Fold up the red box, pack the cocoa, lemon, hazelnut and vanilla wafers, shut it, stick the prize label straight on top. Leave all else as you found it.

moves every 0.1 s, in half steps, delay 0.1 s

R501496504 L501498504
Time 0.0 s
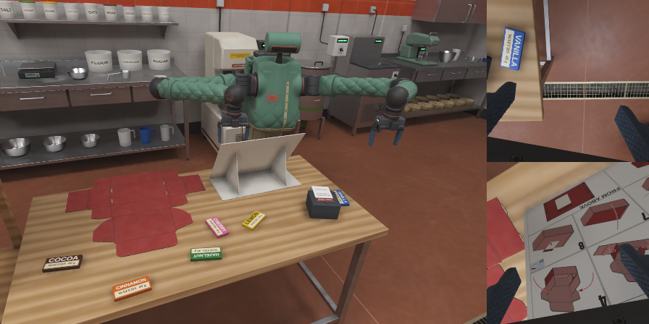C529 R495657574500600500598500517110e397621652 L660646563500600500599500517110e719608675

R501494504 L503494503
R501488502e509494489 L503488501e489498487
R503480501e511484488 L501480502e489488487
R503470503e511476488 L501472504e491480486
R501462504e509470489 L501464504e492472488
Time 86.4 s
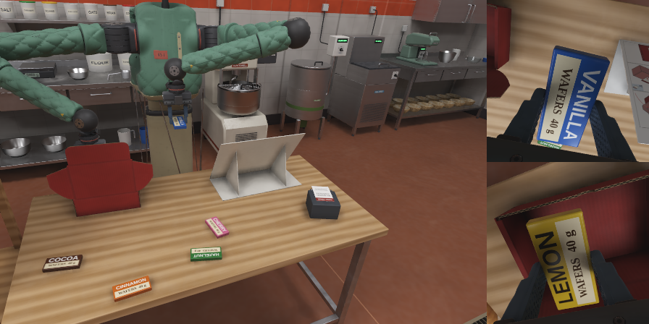C529 R354680528503600492595500531049e245569566 L437631558503600491595500533049e553538590

R503514495
hold
hold
hold
hold
hold
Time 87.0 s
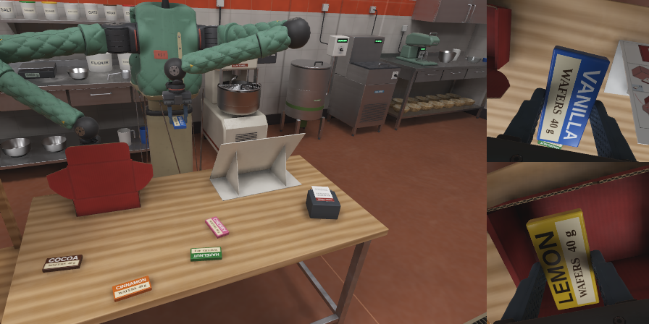C529 R355685526503600492594500533049e247571563 L437631558503600491595500533049e553538590

R504496505 L504498505
hold
R503496503 L503498503
L503498503
hold
R501500502
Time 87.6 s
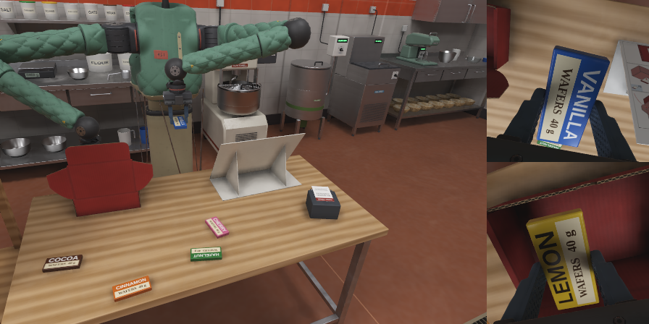C529 R356685526503600492594500533049e247571563 L438632558503600491595500533049e553539591

R503532495
R505576488e538530463
R506594486e547534456
R505588488e544534461
R503568495
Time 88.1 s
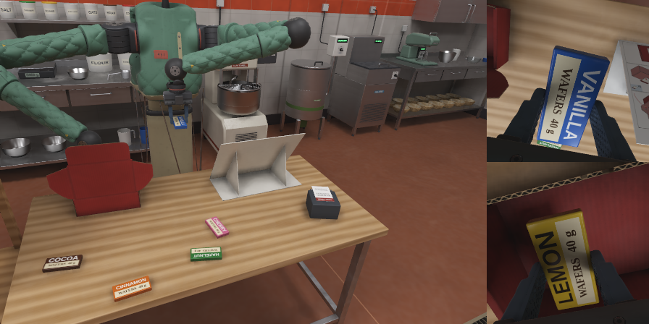C529 R356701523503600492594500533049e252576558 L438632558503600491595500533049e553539591

R501548502
R501528504
R501516504497500499517
R501508504
R501502502500500500500
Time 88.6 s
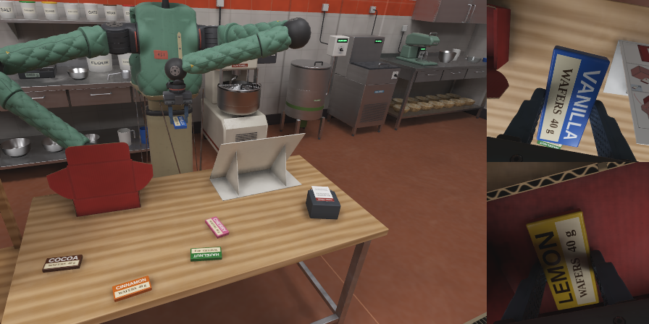C529 R356712523503600491594500533049e257581555 L437632558503600491595500533049e553538591

hold
hold
hold
hold
R501444504e494476502 L479514494
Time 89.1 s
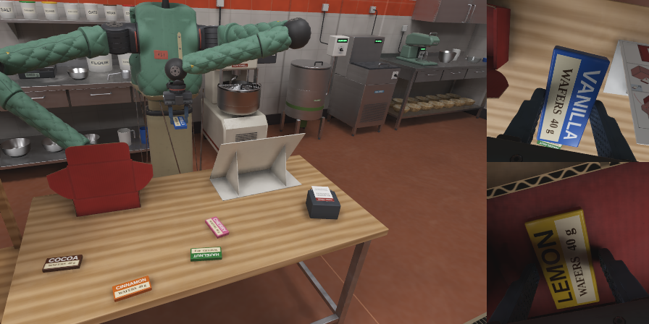C529 R357712522503600492594500533066e257582554 L438632558503600491595500533049e553539591

R501392504e478456516 L458532486
R501372502e468454525 L448542483
R504374505500496500500e477454520 L448542481
R516378505501488502500 L450540482
R529378505501482502500 L455538483
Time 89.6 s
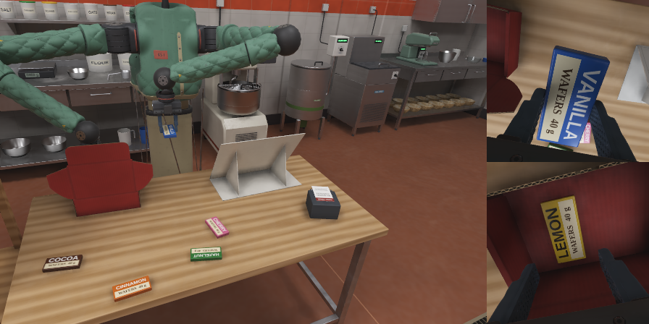C529 R358682523504600491593500537066e249569561 L424642553503600492595500533049e540546579

R536378507503478501500 L459536484
R536380507503476501503e505460496 L464528486e457524470
R537380509501476502500e511458488 L465526490
R535380510501476502500e513462488 L467524489
R534378508500476500500e513464489 L467524489500500500500
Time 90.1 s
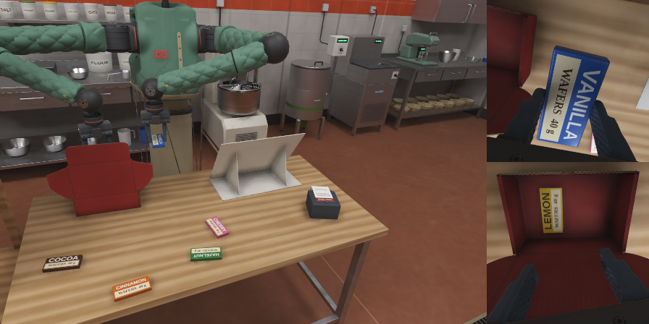C529 R367649524504600493583501556069e248558561 L414652549503600492595500533049e529552571

R533384506502476499500e519460486 L472522490
R534384493503474501500 L480514496
R534384474501470502500 L489506497
R523414442501470502503 L494506500
R514438412500470500500e531478473 L493504498
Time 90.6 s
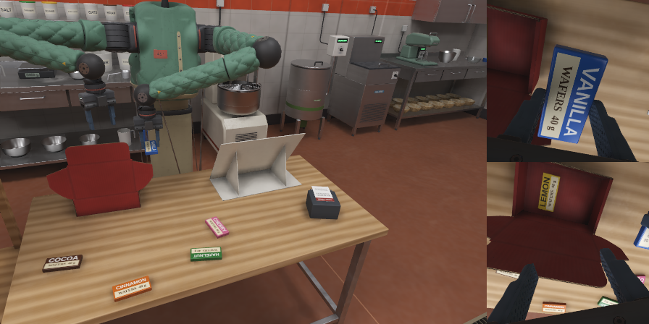C529 R374622520505600495568500574069e251550559 L409656547503600492595500533049e524555568

R501464391500470500500e531484473 L491504499
R493488385500474500500e533494471 L491504499
R489500382500476500500 L491504499
R487508382500474500500 L492504501
R484524390498474501500 L494506502
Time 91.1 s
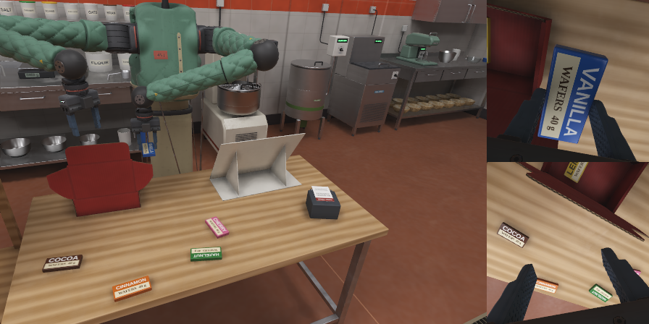C529 R373617489506600498546499589072e259546553 L406658545503600492595500533049e521557567

R479542395497474499503e541516464 L494504500
R476562411497474499500 L492504501
R471580423498474501504 L492504501
R469594434498474501500 L492506501
R467600441497476499500e531550473 L493504498
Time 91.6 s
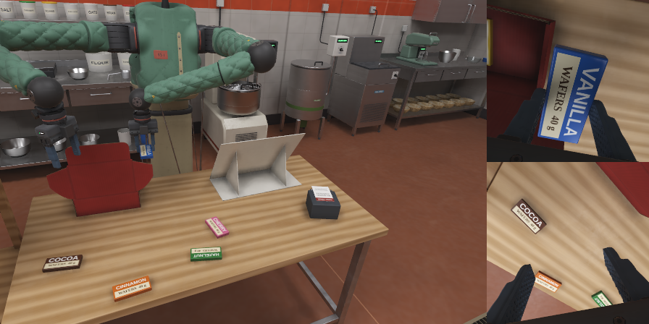C529 R367633463507600500523499597076e267551545 L404660545503600492595500533049e519559566

R466602448497476499500e535546472 L493504498
R467602450498476501500e541548470 L492504501
R466604448498476501503 L492504501
R467602450497476499500 L494504500
R465604450497476499500e553560468 L494504500
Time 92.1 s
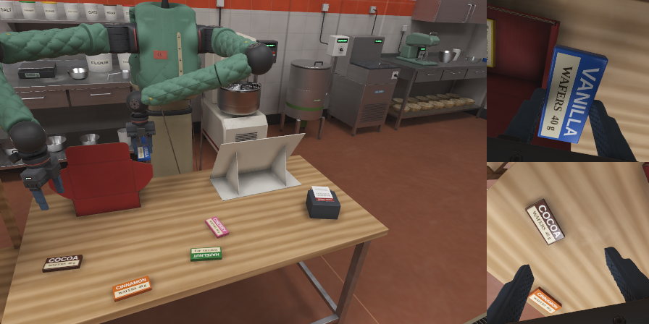C529 R357663446509600501497499600079e275566539 L401662543503600492595500533049e516561564

R465602450498476501500 L492504501
R471590455498478501500 L491504499
R476576464498482501500 L493506498
R482550476498488501500 L492504501
R490530488498494501500 L492504502
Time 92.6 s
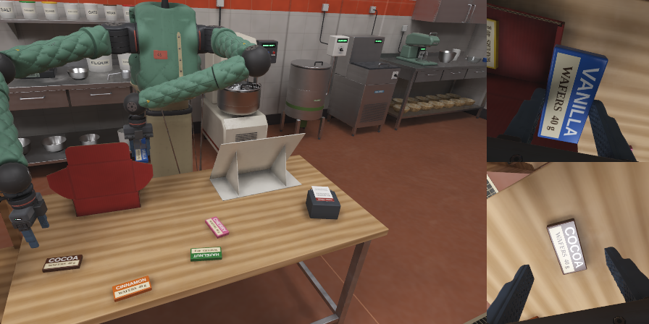C529 R349686434509600503479499598079e284578534 L399664542503600492595500533049e513562563

R495510497498498501500 L492504501
L492504501
L491504499
L493504498
L493504498
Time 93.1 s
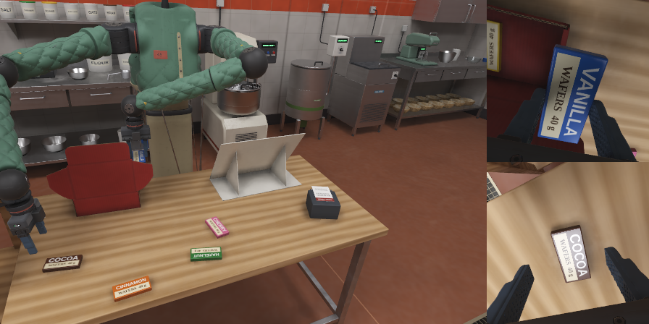C529 R348688434509600502478500598079e285579534 L396666542503600492595500533049e511564562

L493504498
L491504499e481510493
Re525510488 L492504501e482508497
L492504501
L493502498
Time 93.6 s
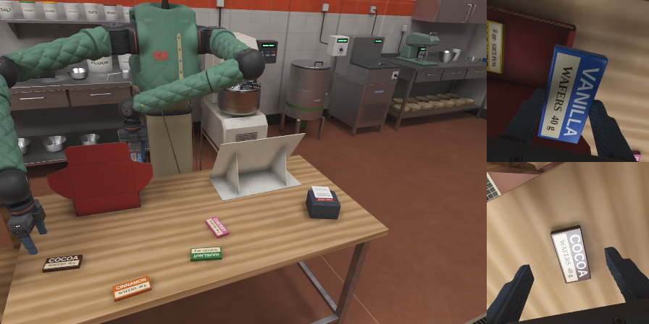C529 R349687433509600502478500598079e285578534 L394668540503600492595500533049e508565561

L494506500
L491504499
L491506499
L491504499
L492504501
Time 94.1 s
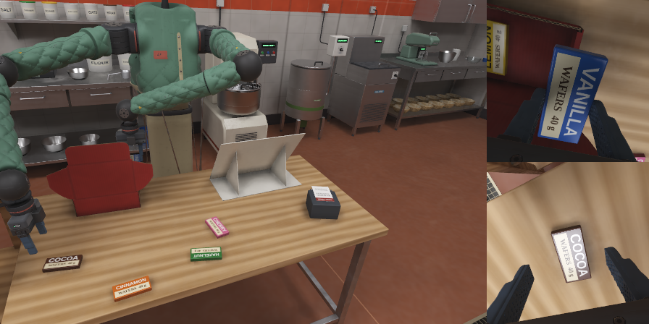C529 R349688433509600502478500598079e285579534 L391670539503600492595500533049e505567561

R501496504 L492504501
L493504498
L493504498
L493504498
L494504500
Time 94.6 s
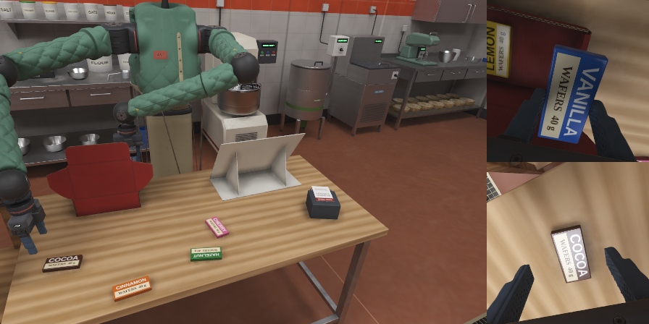C529 R349688434509600502478500598079e285579534 L389673538503600492595500533049e503569560

L492504501
L491504499
L491504499
L494504500
L496502501
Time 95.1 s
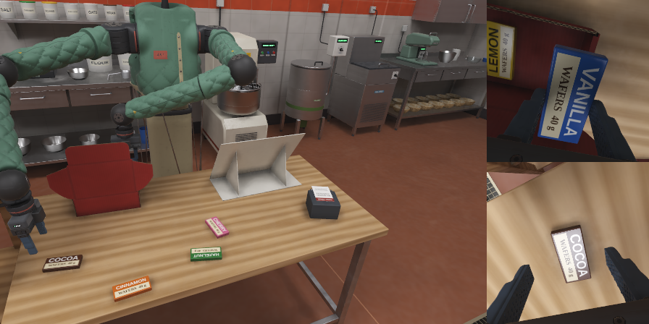C529 R349688434509600502478500598079e285579534 L387674537503600492595500533049e500571559

hold
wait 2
L498498501
L494502500
L492504501
L491504499e484512497
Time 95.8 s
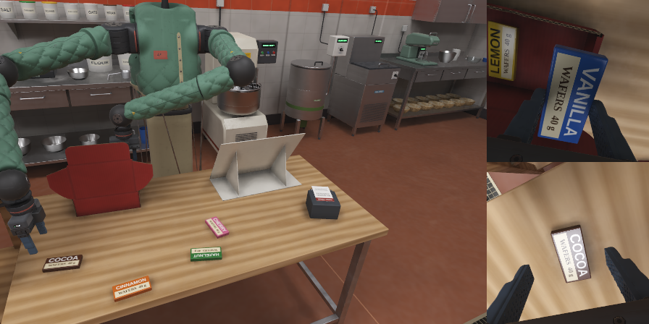C529 R349688434509600502478500598079e285579534 L386675537503600492595500533049e499571559

L493504498e484510497
L493504498e484512497
L494504500e484512497
L492504501
L494502500
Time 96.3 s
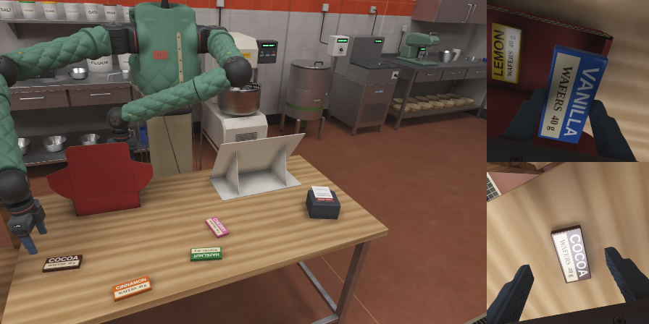C529 R349688434509600502478500598079e285579534 L383677536503600492595500533049e496572558

L494504500
L496502499
L496502499
L496502499
L496502501
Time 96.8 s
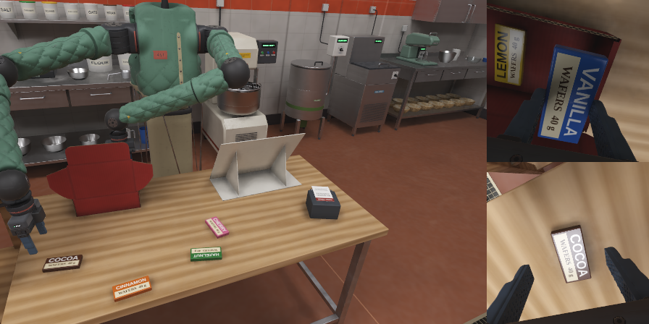C529 R349688434509600502478500598079e285579534 L381679535503600492595500533049e494574558

L496502501
L494502502
L494502502
L494502500
L496502499
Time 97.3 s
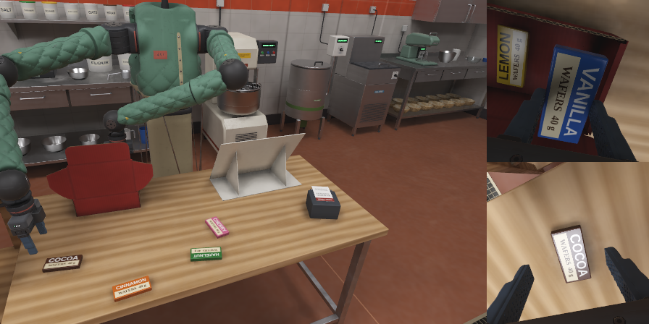C529 R349688434509600502478500598079e285579534 L379680534503600492595500533049e492575558

L496502501
L496502501
L496500499
L496500499
L496502501
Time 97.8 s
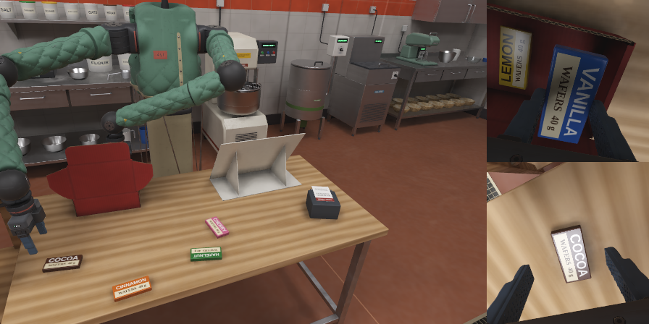C529 R349688434509600502478500598079e285579534 L378682534503600492595500533049e491576557

L494502502
L496500499
L496500499
L498500501
L499500503
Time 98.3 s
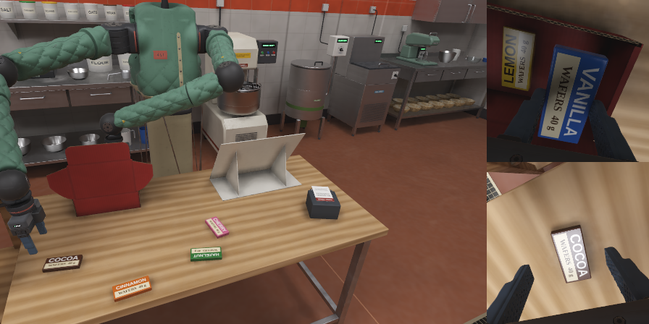C529 R349688434509600502478500598079e285579534 L376683533503600492595500533049e489577557

L499500503
L499498503
L498498501
hold
L499498503
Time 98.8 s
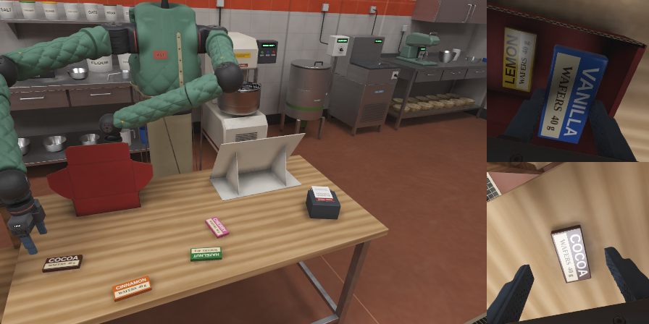C529 R349688434509600502478500598079e285579534 L376684533503600492595500533049e489578557

L499498503
L499498503
L499498503
L499498503
L499500503
